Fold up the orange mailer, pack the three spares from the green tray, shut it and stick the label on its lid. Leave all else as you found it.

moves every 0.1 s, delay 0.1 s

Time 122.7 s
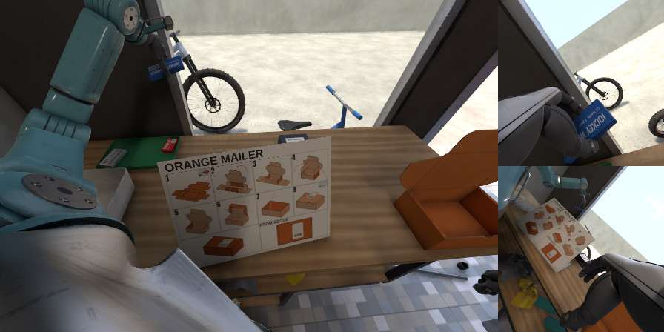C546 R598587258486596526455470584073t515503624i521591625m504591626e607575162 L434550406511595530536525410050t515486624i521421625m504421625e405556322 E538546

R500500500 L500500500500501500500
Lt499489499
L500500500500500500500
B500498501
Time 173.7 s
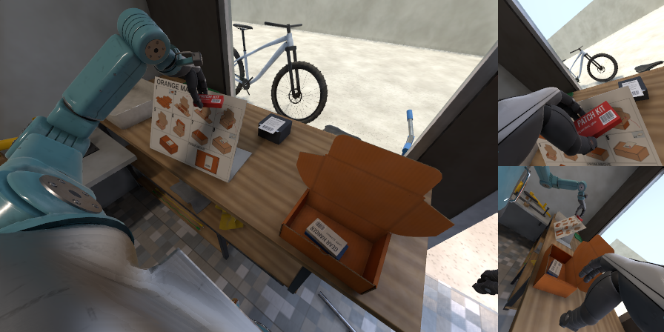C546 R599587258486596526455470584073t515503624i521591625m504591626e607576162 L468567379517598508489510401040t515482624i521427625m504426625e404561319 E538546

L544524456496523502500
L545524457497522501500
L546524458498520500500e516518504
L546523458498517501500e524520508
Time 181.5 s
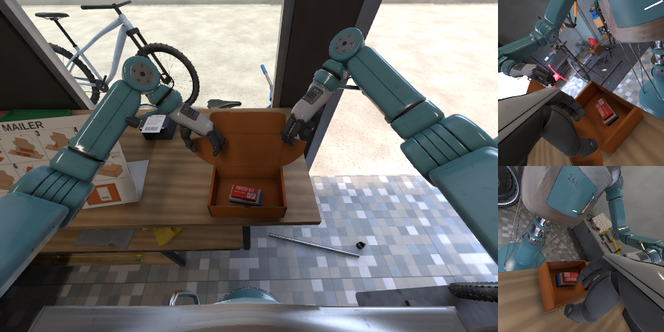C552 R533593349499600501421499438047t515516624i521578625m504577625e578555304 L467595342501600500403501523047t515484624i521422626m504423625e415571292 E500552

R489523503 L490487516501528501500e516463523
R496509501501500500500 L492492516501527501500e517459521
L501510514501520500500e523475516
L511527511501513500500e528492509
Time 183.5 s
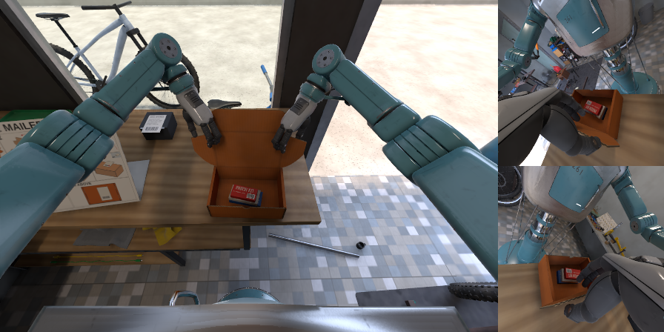C552 R530599350499600502422500438047t515516624i521578625m504577625e574557304 L466594351497600504421495562047t522484624i521422626m504423625e427555303 E500552

Lt496477496
Lt495477496
L505517498t494478496
L505510498t493478496
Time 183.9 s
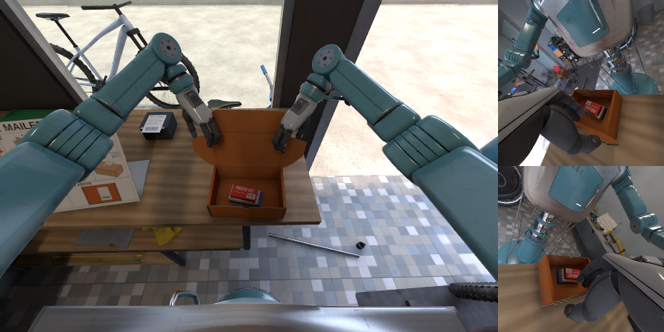C552 R530599350499600502422500438047t515516624i521578625m504577625e575557304 L466594351497600504421495562046t522483624i521422626m504423625e428555303 E500552

L505502498t492479496
L503496499t492485497
L500487499t496497499
L499490499t499513503
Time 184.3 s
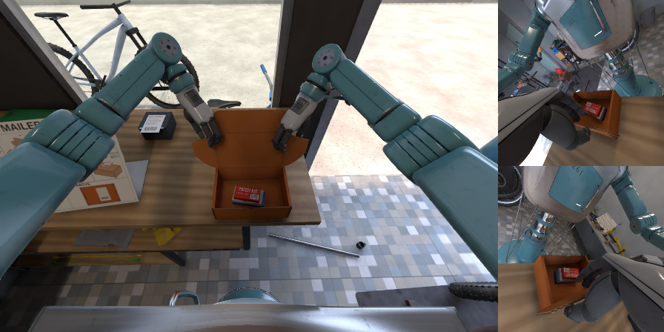C552 R530598350499600502422500438047t515516624i521578625m504577625e574556304 L467592350500600501421499562025t513463621i521422626m504423625e428554303 E500552

Lt502519504
Lt503518503
L500500500t502511501
hold
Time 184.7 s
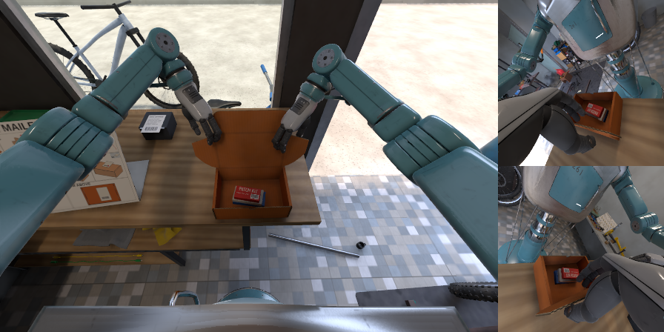C552 R530599350499600502422500438047t515516624i521578625m504577625e574557304 L467591350501600501421500562044t515482624i521422626m504423625e428554303 E500552

hold
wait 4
L499501500
hold
hold
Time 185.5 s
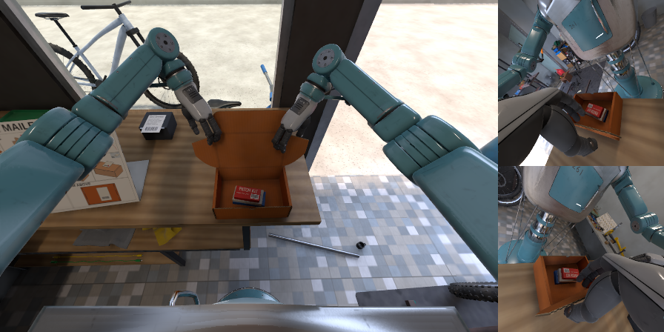C552 R530599350499600502422500438047t515516624i521578625m504577625e574557304 L467591350501600501421500562046t515484624i521422626m504423625e427554303 E500552

Rt499500500
hold
L501502499
R501500501500501500500 L503506498500498500500
R503500502t501500500 L504510498500497500500
R504501502500501500500 L504512498500497500500
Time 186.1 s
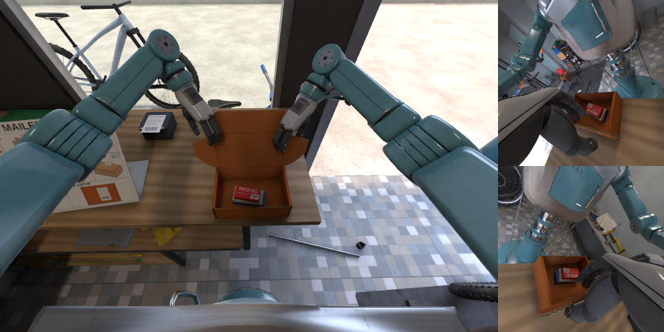C552 R531599350499600502421500438047t514516624i521578625m504577625e575556304 L468593350501600501420500560046t515484624i521422626m504423625e427556302 E500552

R504501501500501500500 L503512499500498500500
R503501501500502500500 L502512499
R503500501 L502510499
L501506500
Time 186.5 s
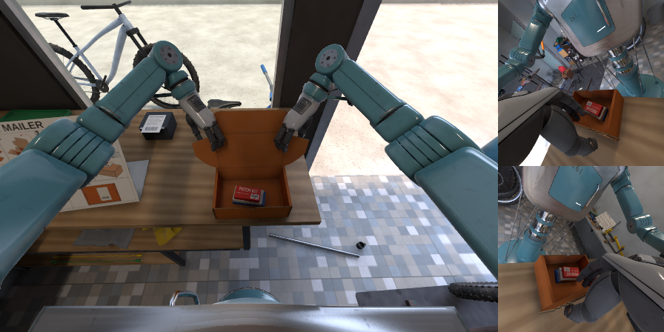C552 R532599351499600502420500440047t515516624i521578625m504577625e576557304 L469598349501600501419500558046t515484624i521422626m504423625e427559301 E500552

hold
hold
R499500498500508500500 L501500497500491500500
R498500497500517500500 L502500495500482500500
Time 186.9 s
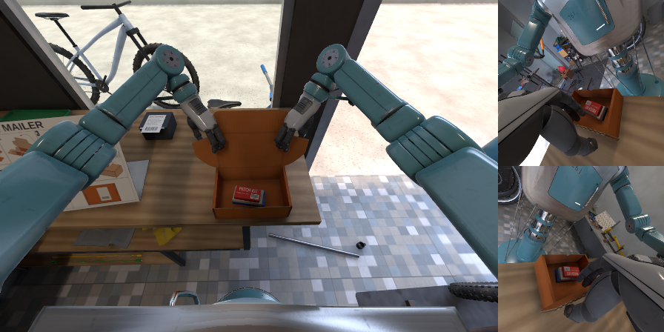C552 R532599351499600502419500441047t515516624i521578625m504577625e577558303 L469599349501600501418500557046t515484624i521422626m504423625e425560301 E500552

R499500495500521500500 L502500494500477500500
R499500495499521500500 L503499495500477500500
R498500495499521500500 L503499495500478499500
R497499495500521500500t501501500 L502499495500478499500e479511487
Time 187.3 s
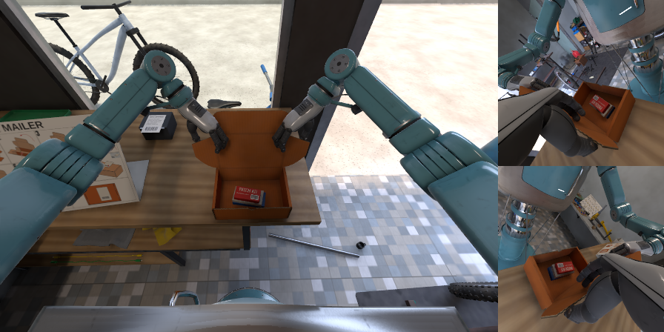C552 R532599349500600502406500467048t514515624i521578625m504577625e587563298 L470599347500600502404499528047t515485624i521422626m504423625e416567295 E500552

R496499494500521500500t502502500 L503500494500478500500
R495499494500522501500 L505500493500478500500t501499500
R494499495500522501500t503503500 L506499494500478499500t502499500m500499500
R493499495499521501500m499501501 L507499494500478499500
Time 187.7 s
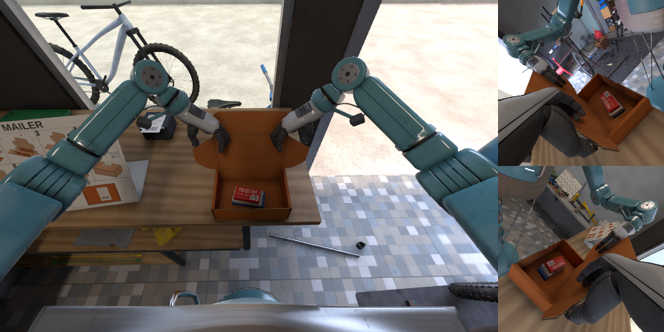C552 R530598347500600502400500497048t513514624i521578625m505577625e594568293 L472598344499600502400499497048t514486624i521422626m504423625e409571290 E500552

R492499495499521501500t504503500e511503491 L509500495499478500500t503498500
R490500495500522500500 L512500495499478500500t503497500
R485500495500520500500t505503500m498503500 L516500496500479500500
R479500495500516501500t505503501 L520500496500481500500t504497500
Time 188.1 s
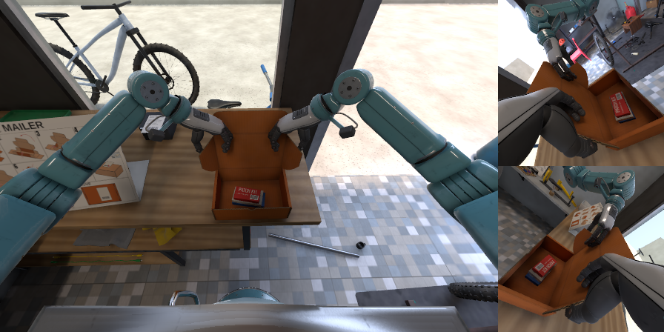C552 R527598345501600502404500527047t513515624i521578625m504576626e597570290 L476599342499600502406499466048t514485624i521422626m504423625e408574287 E500552

R476500497t505503501m499503500 L523500499t504497500m499498500
R478501499499501500500 L523500501500499499500
R486500501 L515500501t503496500
R497500500t503503499 L503500500500501500500
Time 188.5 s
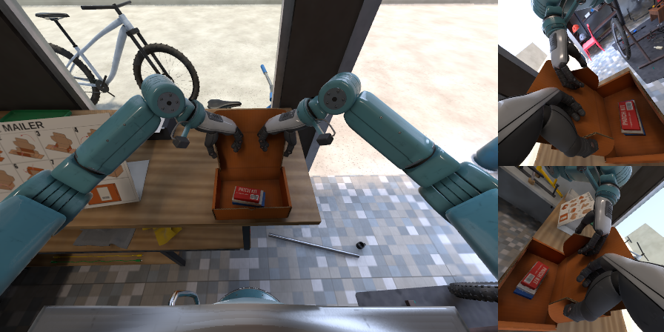C552 R518598344500600502407500536048t517516625i521578625m503579626e592571292 L485598342499600502410500455049t516486625i521422626m504422625e413575289 E500552

R514500500500498500500t502503499 L486500500500501500500
R527500502500495500500t501503499m501500500 L473500500500505500500m500501500
R527501504500487500500t499502500m501499500 L473501501500514500500
R520501504500478500500 L480501503500522500500t500498499
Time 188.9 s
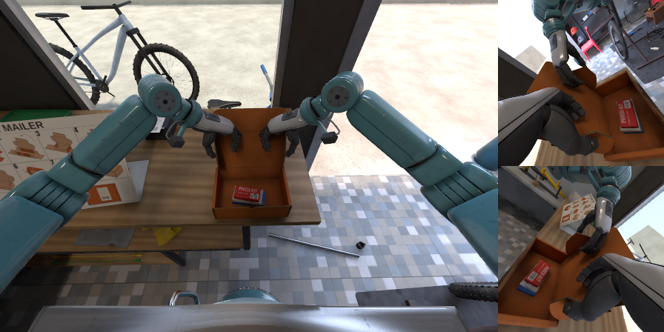C552 R524598344500600502405500531046t518518624i521578625m504579626e597570290 L478598342499600502408500461046t517483625i521422626m504421625e408574287 E500552

R514501504500473500500t498500500m500499500 L485500504500527500500t499498499
R510500504500473500500t498499500 L489500503500526500500t498501500
R506500502500483500500t498498500 L494500502500517500500t498503501
hold
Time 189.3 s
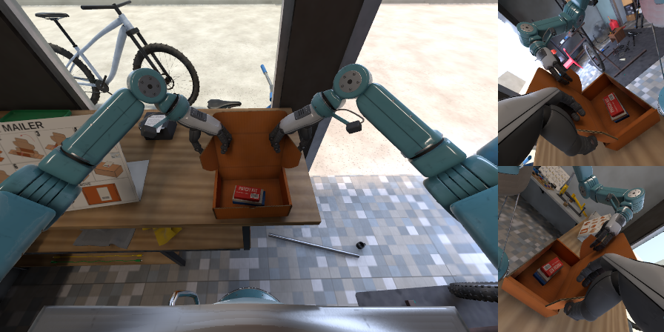C552 R530598346499600502400499495045t516518625i521578625m504578626e593567293 L472599343501600502400501495045t516482624i521422626m504422625e409571289 E500552

R501500500500499499500 Lt499501500
hold
hold
R509477497 L501477497500497500500t500495500i500505500m501505500
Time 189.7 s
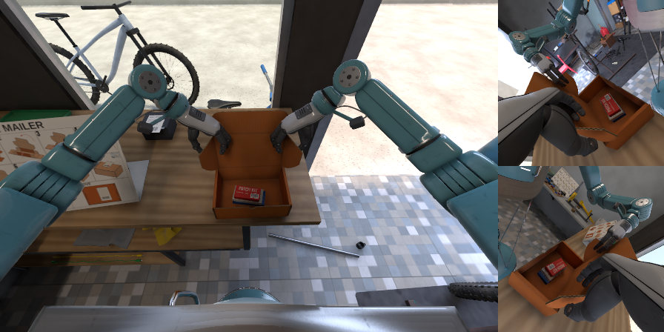C552 R530598346500600502400500492046t516517625i521578625m504578626e593567294 L472599343501600502400501498047t515484624i521422626m504422625e409571290 E500552

R520455495500501500500t500497500i500502500m500502500 L503455493501493498500
R536460499500505500500t500494500i500505500m500505500 L505455493503486495500t500495500i500506500m500505500
R543481504499510500500 L507470495503479493500t500496500i500504500m500504500
R531494510499517500500 L508479498503476492500m500501499
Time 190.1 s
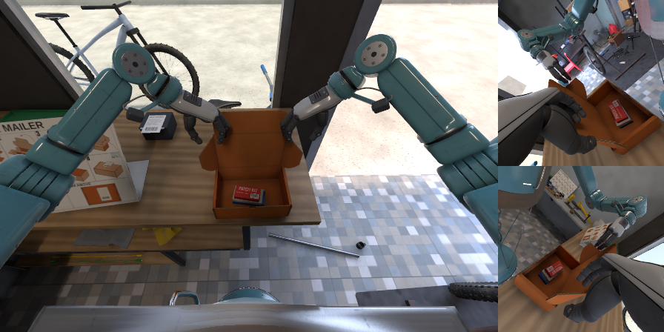C552 R541585346500600502400500497053t515513625i521581625m504581626e601561292 L474584341504600505402505483036t515479624i521428626m504427625e405568289 E500552

R512498513499524500500 L509482499504476492500t500499500m500502500
R500499515499528500500 L509483498504476492500t500498500i500503500
R497499515499526500500e505498497 L509483497504476491500t500494499i500505499m500503500
R497499509500516500500 L509483498504475491500t500499500i500500499m500501500
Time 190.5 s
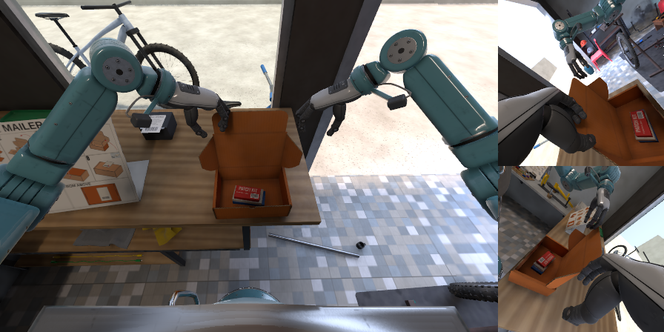C552 R546584351500600500405500532057t515511625i521583625m504583626e605560290 L478576341513598514415518451031t515477624i521431626m504430625e403570286 E500552

R499500503 L509484499504475492500i500498500
R499500500500501500500 L511485500504476493500
L513487501504476493500
L514489503504475494500
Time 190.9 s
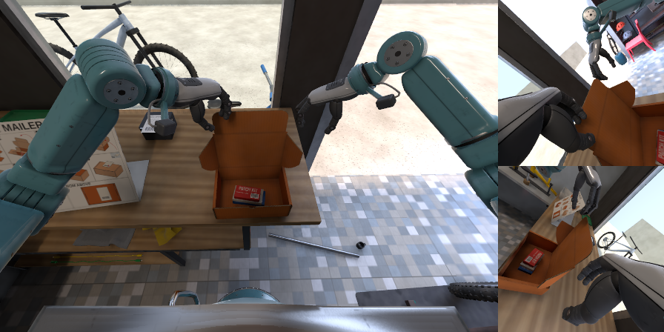C552 R545583352500600500409500541057t515511625i521583625m504583626e605560290 L483569341517595525440530426030t515476624i521430625m504431625e407572287 E500552

L516491505505475495500
L518494508505475497500
L520496510505474498500
L521497511505474499500
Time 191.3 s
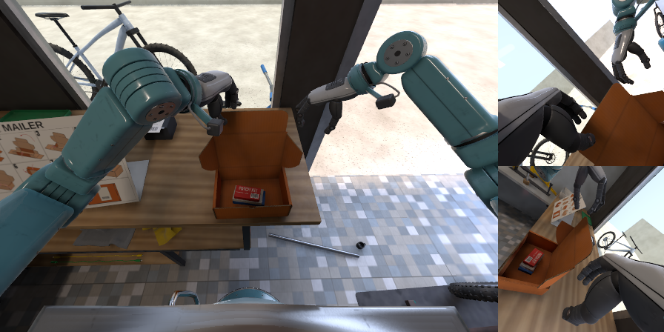C552 R545583352500600500409500541057t515511625i521583625m504583626e605560290 L489566344511592537473538412030t515476624i521430625m504431625e422573293 E500552

L520501511506476499500
L515518510505481499500
R500500500 L510533509503487500500e514512495
L505527506501493500500
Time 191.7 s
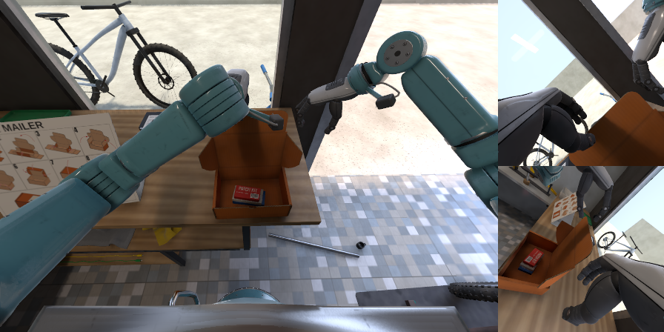C552 R545584352500600500409500541057t515511625i521583625m504583626e605560290 L496570349499590545502545410030t515476624i521430625m504430625e434575295 E500552

L502511502
hold
hold
hold
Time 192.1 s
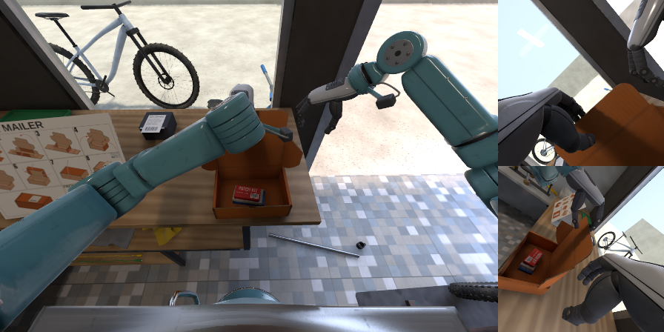C552 R545583352500600500409500541057t515511625i521583625m504583626e605560290 L497575350498589545505545411030t515476624i521430625m504430625e435576294 E500552

Lt500495500i500505500m500505500
hold
Lt500495500i500505500m500505500
Lt500495500i500505500m500505500
Lt500496500i500505500m500505500
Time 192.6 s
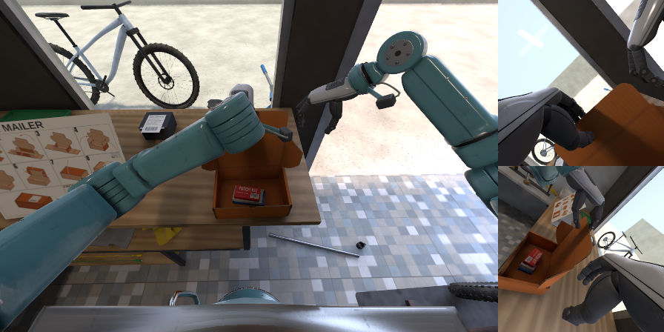C552 R545583352500600500409500541057t515511625i521583625m504583626e605560289 L497575350498589545505545411020t515471624i521435625m504436625e435576294 E500552

Lt500496500i500505500m500505500
Lt500496500i500505500m500505500
Lt500495500i500506500m500505500
Lt500495500i500506500m500505500
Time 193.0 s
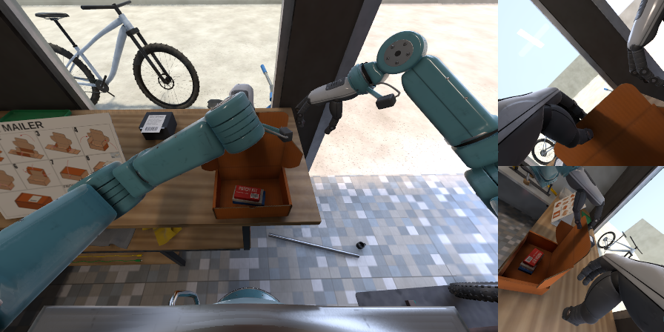C552 R545583352500600500409500541057t515511625i521583625m504583626e605560289 L497575350498589545505545411009t516466625i521441626m504442626e435576294 E500552

Lt500495500i500506500m500506500
Lt499495500i500506500m500506500
Lt500496499i500503499m500501499
Lt501490496i499507497m500501498
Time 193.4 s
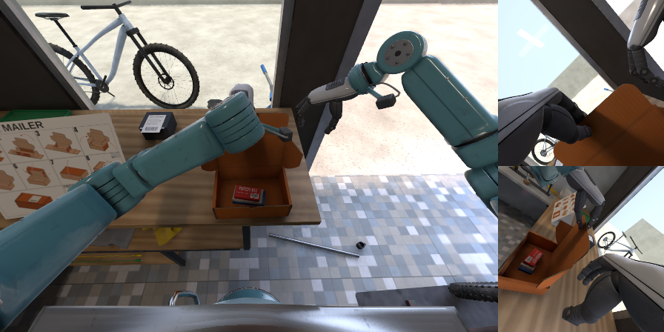C552 R545583352500600500409500541057t515511625i521583625m504583626e605560290 L497574350498589545505545411002t515463625i521446627m504447626e435576295 E500552

Lt502484493i499510495m500503497
L499501500505500500500
L499502498512500501500t501484495i499511496m500506498
R500500500 L500503494517500501500t501485495
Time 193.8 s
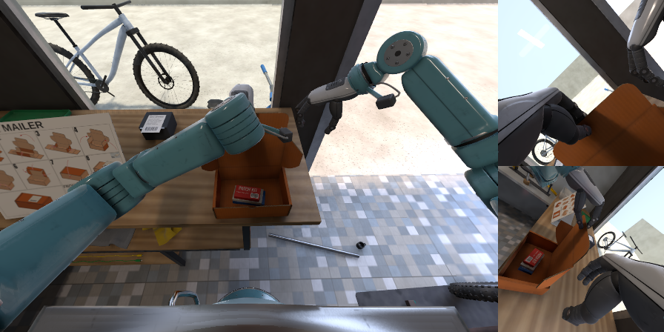C552 R545584352500600500409500541057t515511625i521583625m504583626e605560289 L497575350497587549505549413000t516461624i521447625m504446625e433578293 E500552

L500505492518500501500
L500508490518500501500i499512495
L500511487518500501500
L500515485518500501500e489512489
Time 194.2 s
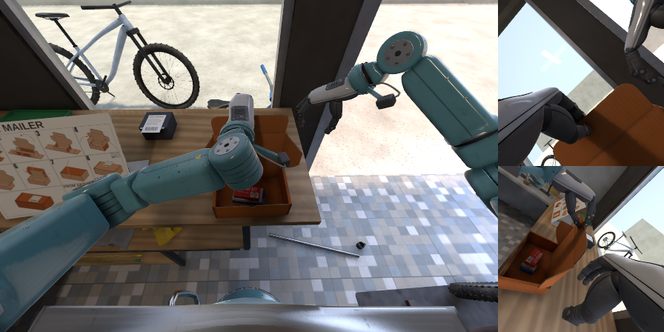C552 R545583352500600500409500541057t515511625i521583625m504583626e605560290 L497576347496571570504570429000t515461624i520446626m503446626e430582290 E500552

L500520485518500501500e490512488
L500524487518500501500e492513487
L499526490518500501500e494513487
L499525493518500501500t502489496i500514495m501508496e497511489
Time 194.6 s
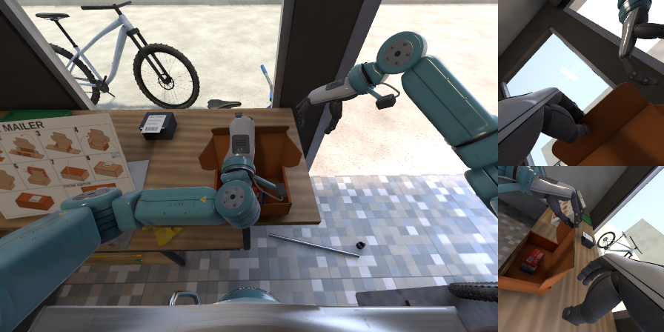C552 R545584352500600500409500541057t515511625i521583625m504583626e605560290 L497580341496549587503587451000t515458623i520446626m503445626e427587285 E500552

L499523495517500501500e500509491
L500522497517500501500e503508493
L500523498516500501500
L500525501515499501500
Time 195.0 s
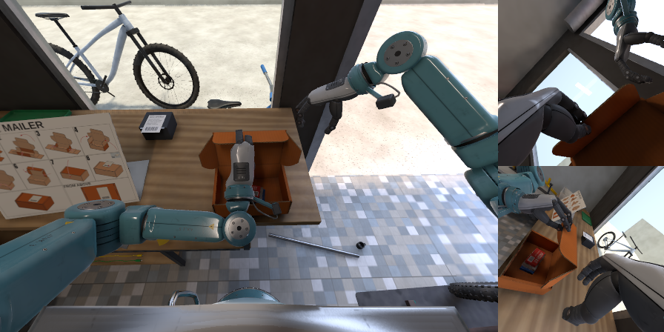C552 R545583352500600500409500541057t515511625i521583625m504583626e605560290 L497588339495525597502597475000t516460624i522447626m504446625e428591282 E500552

L500526503514499501500
L500522503510500501500
L500513502t501485494i498510495m501505497
L500501501497500500500e498504494
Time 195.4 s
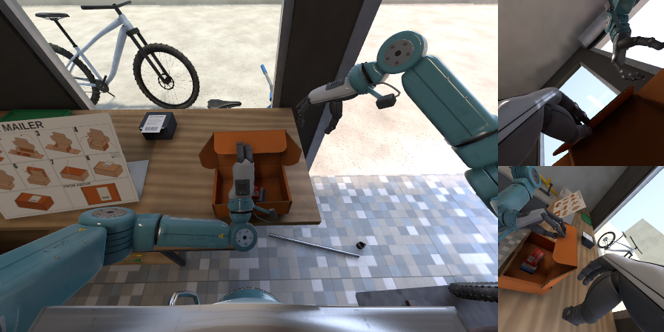C552 R545583352500600500409500541057t515511625i521583625m504583626e605560290 L497595339495506600501600494000t516462625i522448626m504446625e431593280 E500552

L500489500491500500500e491503494
L500481499486500500500e488499498
L500480500483500500500e490496502
L500481503482499499500e494495504
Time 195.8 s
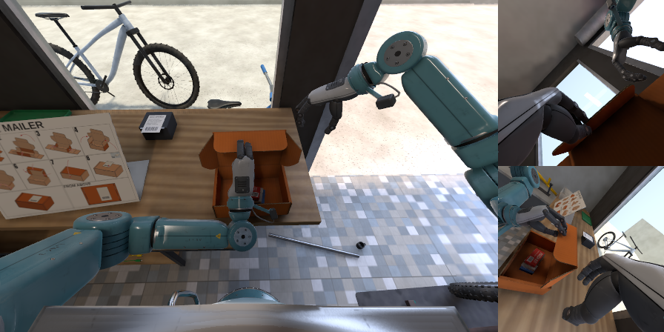C552 R545584352500600500409500541057t515511625i521583625m504583626e605560290 L497590339495520598501598480000t516460624i522447625m505447625e427593279 E500552

L499482505482499499500e497495506
L500482506482500499500e499494507
L500482508482500499500e502492509
L500486507486500500500t501493498i499505498m500503499
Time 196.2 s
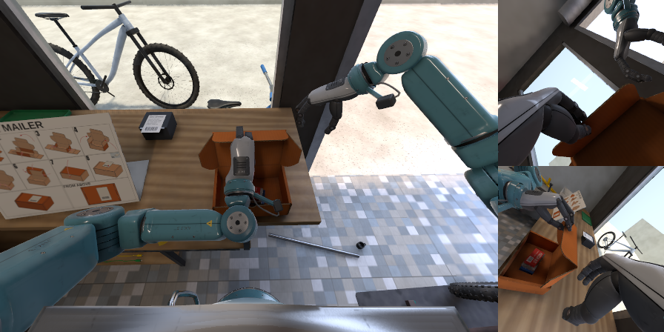C552 R545584352500600500409500541057t515511625i521583625m504583626e605560289 L497583340495545589503589455000t516460624i522447625m505447625e427590281 E500552

L500493504493500500500t500501500i500501500m500501500
Li500499500m500499500
Lt500502500i500499500m500498500
L500500500500500500500t500502500i500498500m500497500
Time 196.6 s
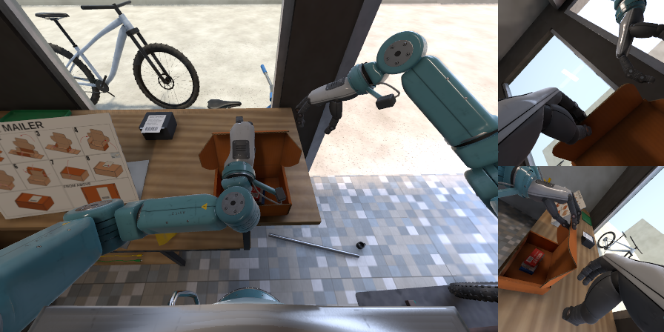C552 R545584352500600500409500541057t515511625i521583625m504583626e605560289 L497581341496553584503585447002t516462624i522445626m505445625e428590283 E500552

Lt500503500i500497500m500497500
Lt500508500i500491500m500492500
Lt500513500i500486500m500487500
hold
hold
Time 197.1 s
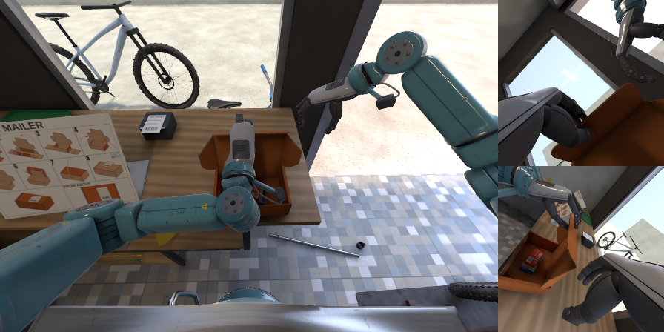C552 R545584352500600500409500541057t515511625i521583625m504583626e605560289 L497581341496553584503585447022t515472624i522435625m505434625e428589283 E500552

Li499497500
hold
hold
hold
L500494493
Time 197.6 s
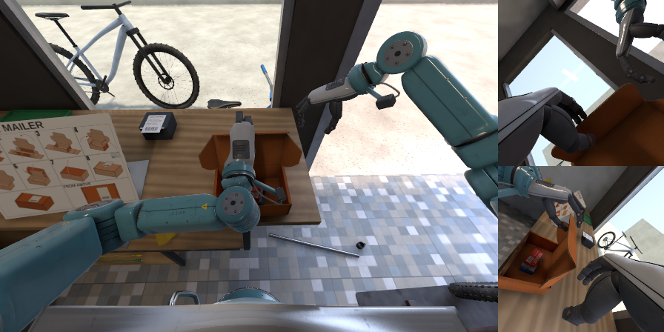C552 R545584352500600500409500541057t515511625i521583625m504583626e605560289 L497581341496553584503585447031t515476624i521430625m505430625e428590283 E500552

L501486487499501501500t500503500i500498500m500497500
L502480488491505506500t500508500i500492500m500491500
L503477493483509511500t500512500i500488500m500487500
L504476496479511514500t500510500i500490500e506478521
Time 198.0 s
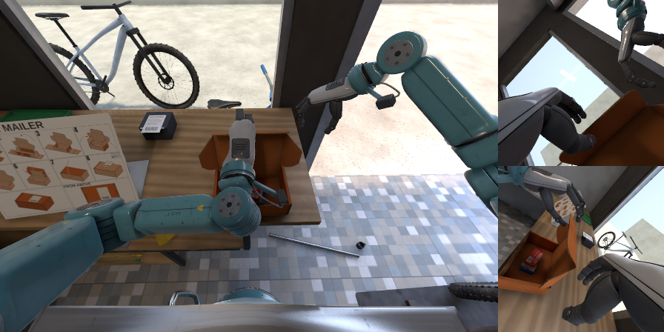C552 R545584352500600500409500541057t515511625i521583625m504583626e605560290 L498575337496560580496579439041t515481624i521425626m505425625e428587285 E500552

L504476498479512514500e509474523
L498477507478512511500
R499500501 L490480519477513507500
R492501505 L478485537478512501500
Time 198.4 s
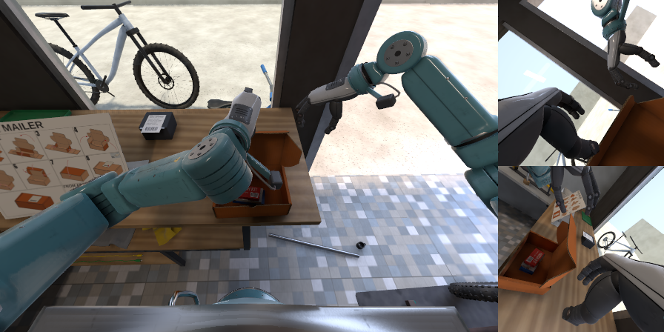C552 R545583352500600500409500541057t515511625i521583625m504583626e605560290 L498566338496582558472554421057t515489624i521418626m505417625e429576294 E500552

R485503510 L469489552479511494500
R481504511 L463491559480510491500
R480504508500499500500 L462493558481511491500
R480503505 L466501548482513493500
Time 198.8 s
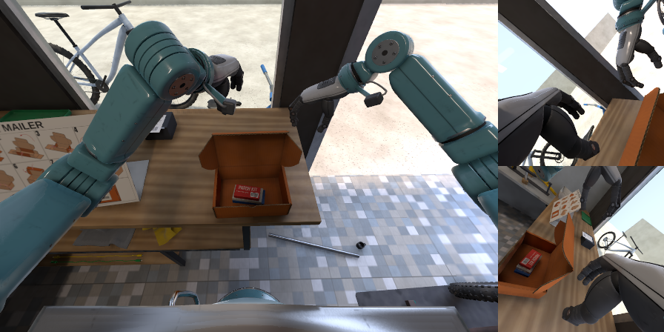C552 R539585356500600500409500540057t515511625i521583625m504583626e599560293 L485561358509595530461531413057t515489624i521418626m505417625e421568296 E500552

R479504502 L472512533484516497500
R478505499 L482528505489520503500
R479507497 L491541480495524508500
R484511496 L496548468497525511500
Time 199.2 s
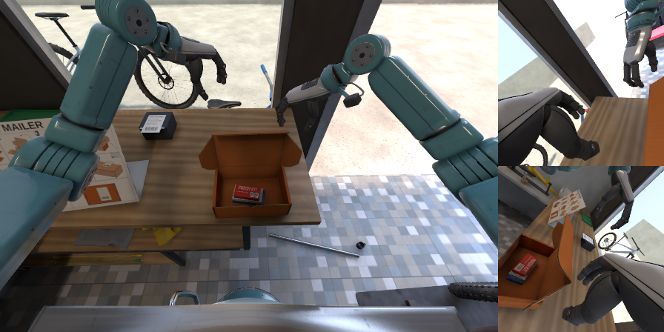C552 R530587356500600500408500540057t515511625i521583625m504583626e594561296 L475569365515599507439514422057t515489624i521418626m505417625e417566295 E500552

R490517496 L498548467497525511500
R495521497 L500553473497520509500
R498520497 L501554481498514506500
R499512498 L500535490499508503500
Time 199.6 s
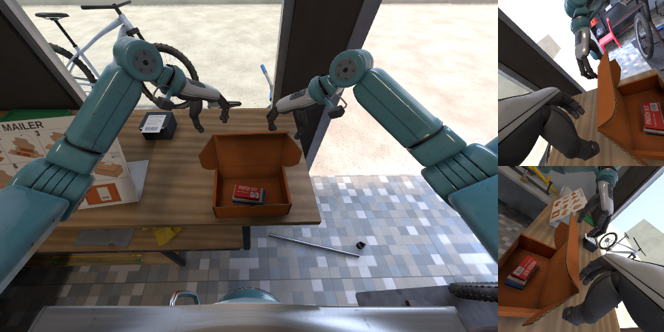C552 R526594355500600500408500540057t515511625i521583625m504583626e593565295 L474590353502600500416502445057t515489624i521418626m505417625e413575289 E500552

L500513496
hold
hold
R500500500
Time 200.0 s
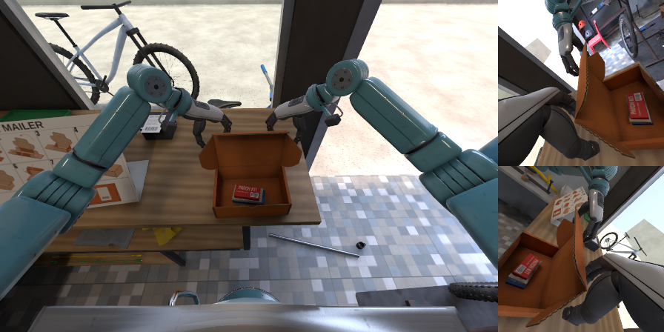C552 R526596354500600500408500540057t515511625i521583625m504583626e593566294 L474596351500600500414500449057t515489624i521418626m505417625e413576288 E500552

hold
hold
L500499501
hold
L500499500
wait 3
R493501494500508500500 L507501495500492501500
